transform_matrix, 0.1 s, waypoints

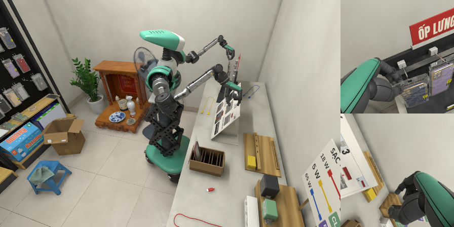R 496 -352 1217, 11 -45 -89, 98 20 1, 19, tips 15 23 124, 15 71 126, 6 43 74, -10 40 66, -21 39 59. L 518 554 1118, 8 -36 -93, -98 13 -13, 0, tips 15 -42 124, 24 -54 125, 6 -54 125, -10 -43 56, -22 -42 51. Base. Camera 348 -1223 1828, -20 75 -63, 97 22 -5
right matrix: -0.171 0.980 0.105 0.496 0.869 0.200 -0.453 -0.352 -0.465 0.014 -0.885 1.217; gripper: 0.019; thumb: 0.015 0.023 0.124; index: 0.015 0.071 0.126; middle: 0.006 0.043 0.074; ring: -0.010 0.040 0.066; little: -0.021 0.039 0.059
left matrix: -0.165 -0.983 0.080 0.518 -0.924 0.126 -0.360 0.554 0.344 -0.133 -0.930 1.118; gripper: 0.000; thumb: 0.015 -0.042 0.124; index: 0.024 -0.054 0.125; middle: 0.006 -0.054 0.125; ring: -0.010 -0.043 0.056; little: -0.022 -0.042 0.051
base: 0.000 0.000 0.000

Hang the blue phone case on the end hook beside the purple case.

right matrix: -0.171 0.980 0.105 0.496 0.869 0.200 -0.452 -0.352 -0.464 0.014 -0.886 1.216; middle: 0.006 0.044 0.074; ring: -0.010 0.041 0.065
left matrix: -0.157 -0.983 0.091 0.532 -0.930 0.116 -0.349 0.552 0.333 -0.139 -0.933 1.114; thumb: 0.016 -0.054 0.120; index: 0.022 -0.047 0.123; middle: 0.005 -0.049 0.122; little: -0.021 -0.042 0.051
base: 0.000 0.000 0.001
